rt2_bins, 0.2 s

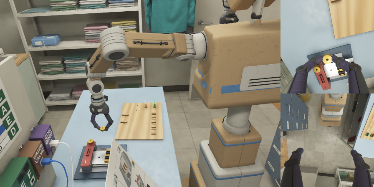R 343 -50 393, 0 0 -100, 0 100 0, 126, tips 0 -74 146, 0 74 147. L 40 659 111, 0 0 -100, -34 -94 0, 19, tips 0 18 145, 0 -17 146. Base. Camera -816 527 780, 86 -6 -50, -10 -99 -5

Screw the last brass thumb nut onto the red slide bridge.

0 128 128 128 128 128 128 0 128 128 128 128 128 128 104 138 131 128 128 158 247 128 128 128 128 128 128 128 128 128
